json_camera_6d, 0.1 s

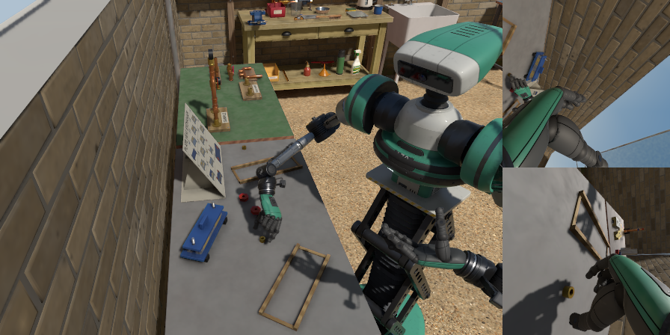R 44 235 1365, -44 88 20, 61 45 -65, 44, tips 15 6 124, 15 87 126, 6 44 74, -10 40 66, -22 39 59. L 349 119 818, -47 -88 -7, 83 -41 -39, 96, tips 15 12 123, 21 -106 124, 4 -106 125, -13 -107 122, -28 -104 102. Base. Camera 1028, -2 -81 -58
{"right": {"position": [0.044, 0.235, 1.365], "rotation": [0.658, 0.165, 0.734, 0.612, 0.450, -0.650], "gripper": 0.044, "thumb": [0.015, 0.006, 0.124], "index": [0.015, 0.087, 0.126], "middle": [0.006, 0.044, 0.074], "ring": [-0.010, 0.040, 0.066], "little": [-0.022, 0.039, 0.059]}, "left": {"position": [0.349, 0.119, 0.818], "rotation": [-0.317, 0.240, -0.918, 0.825, -0.407, -0.391], "gripper": 0.096, "thumb": [0.015, 0.012, 0.123], "index": [0.021, -0.106, 0.124], "middle": [0.004, -0.106, 0.125], "ring": [-0.013, -0.107, 0.122], "little": [-0.028, -0.104, 0.102]}, "base": [0.000, 0.000, 0.000]}

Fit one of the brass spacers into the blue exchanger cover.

{"right": {"position": [0.044, 0.238, 1.367], "rotation": [0.659, 0.166, 0.734, 0.611, 0.451, -0.650], "gripper": 0.044, "thumb": [0.015, 0.006, 0.124], "index": [0.015, 0.087, 0.126], "middle": [0.006, 0.044, 0.074], "ring": [-0.010, 0.040, 0.065], "little": [-0.021, 0.039, 0.059]}, "left": {"position": [0.349, 0.119, 0.818], "rotation": [-0.317, 0.240, -0.918, 0.825, -0.407, -0.391], "gripper": 0.096, "thumb": [0.015, 0.012, 0.123], "index": [0.021, -0.106, 0.124], "middle": [0.004, -0.106, 0.125], "ring": [-0.013, -0.107, 0.122], "little": [-0.028, -0.104, 0.102]}, "base": [0.000, 0.000, 0.000]}
